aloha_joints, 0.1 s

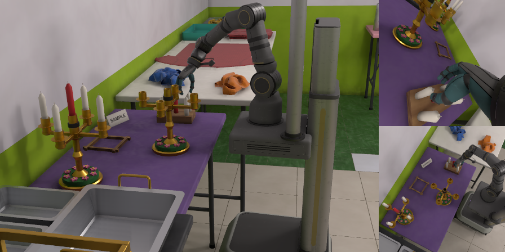R joints 11 8 -21 118 49 57 -105, 417 -93 865, 0 1 -100, 71 70 0, 34, tips 13 16 104, 20 63 105, 5 62 105. Torso joints 426. Camera -139 1783 1460, 26 -89 -36, -96 -27 -4
[0.198, 0.138, -0.367, 2.051, 0.849, 0.992, -1.833, 0.42, 0.013, 0.016, 0.104, 0.020, 0.063, 0.105, 0.005, 0.062, 0.105, 0.426]

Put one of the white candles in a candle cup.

[0.204, 0.170, -0.362, 2.063, 0.882, 0.970, -1.876, 0.36, 0.013, 0.020, 0.104, 0.020, 0.061, 0.105, 0.005, 0.060, 0.105, 0.426]
